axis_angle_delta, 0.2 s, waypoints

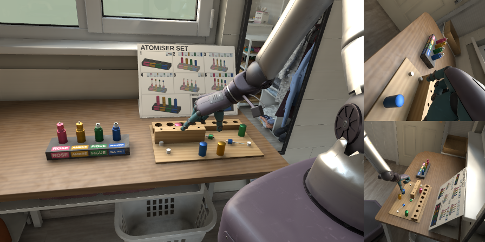R 517 -64 95, 34 -5 -94, 31 95 7, 72, tips 15 -12 123, 16 106 124, 6 43 74, -10 40 66, -21 39 60. Camera -31 339 479, 76 -45 -47, -48 -87 7

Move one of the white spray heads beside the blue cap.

position: 0.5 0.6 0.9; gripper: 4.9; thumb: 0.0 1.6 0.2; index: -0.1 -1.8 0.2; middle: 0.0 0.0 0.0; little: 0.0 0.0 0.0
